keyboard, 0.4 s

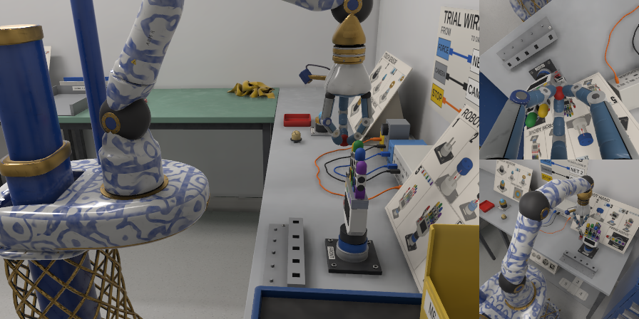R 201 278 808, 0 100 0, 92 0 40, 12, tips 0 -14 146, 12 7 146, -12 6 146. Base. Camera 1311, -1 37 93, 100 4 0

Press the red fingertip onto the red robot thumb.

> d14 f31 s2 x12
